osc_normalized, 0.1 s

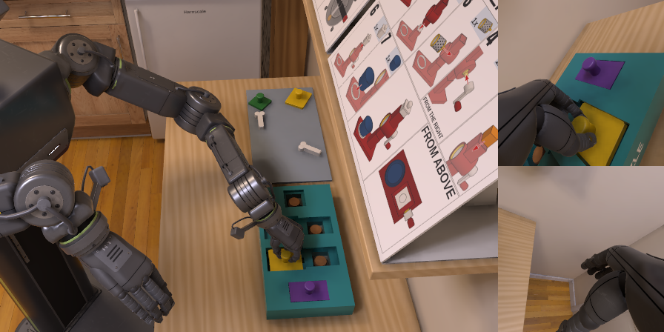R 544 -166 414, 0 0 -100, 100 0 0, 81, tips 13 -10 103, 18 89 104, 3 90 105, -11 90 102, -24 88 86. L 622 185 56, 1 -1 -100, -99 -11 0, 6, tips 13 -26 104, 13 -53 105, 5 -38 55, -8 -35 50, -18 -34 45. Base. Camera 857 -400 1093, -32 57 -76, 87 49 0

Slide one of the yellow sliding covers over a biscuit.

[0.000, 0.000, 0.000, 0.000, 0.000, 0.000, -1.00, 0.000, 0.000, 0.000, 0.000, 0.000, 0.000, 0.000, 0.000, 0.000, 0.000, 0.000, 0.000, 0.000, 0.000, 0.000, 0.060, 0.035, 0.000, 0.000, 0.000, 0.000, 1.00, 0.000, 0.000, 0.000, 0.000, 0.000, 0.000, 0.000, 0.000, 0.000, 0.000, 0.000, 0.000, 0.000, 0.000, 0.000, 0.000, 0.000, 0.000]
